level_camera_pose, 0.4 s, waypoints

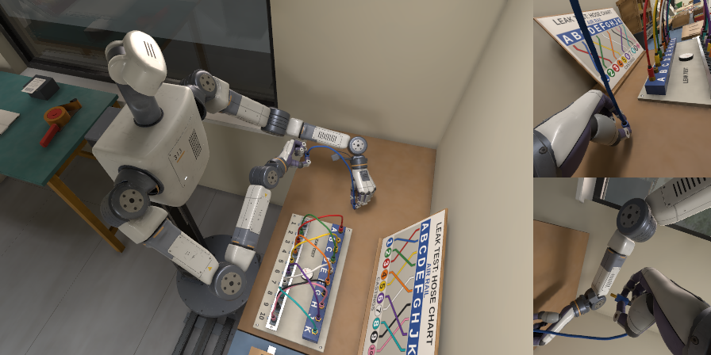R 73 944 766, 91 37 20, -19 -6 98, 1, tips 18 35 106, 19 57 107, 6 45 63, -10 42 56, -22 42 50. L 245 1179 708, -20 93 -32, -38 23 90, 4, tips 15 -34 125, 16 -61 126, 6 -44 74, -10 -40 66, -22 -39 60. Base. Camera 1203, -7 81 58, 100 8 0
R518736441591537520481494598001t500500500i500500500m500500500r500500500l500500500 L561795427480593468462523590004t500500500i500500500m500500500r500500500l500500500 B500500500

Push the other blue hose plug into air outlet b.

R518736442591537520481494598000t503525482i506475480m500499500 L561795427480593468462523590000t502482493i503517493m500500497r500500497l501500497
